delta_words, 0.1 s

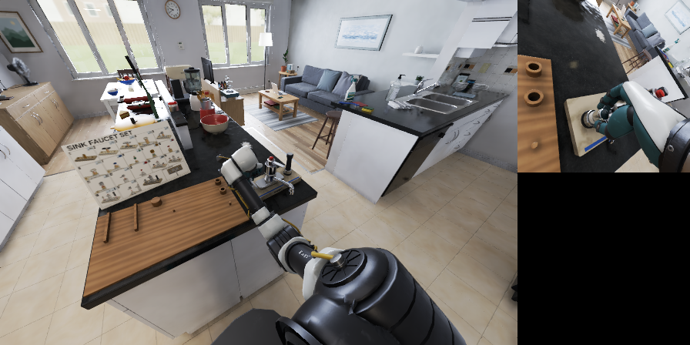R -40 529 598, 0 100 0, 18 0 98, 22, tips 14 25 124, 23 62 125, 6 63 125, -10 43 56, -22 42 51. Base. Head -42 38. Camera 624, 0 63 78, 100 0 0

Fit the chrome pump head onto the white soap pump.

R right 0 tipaway 0 open 17t501494500i500511500m500510500r500499503l500498503 B500500500
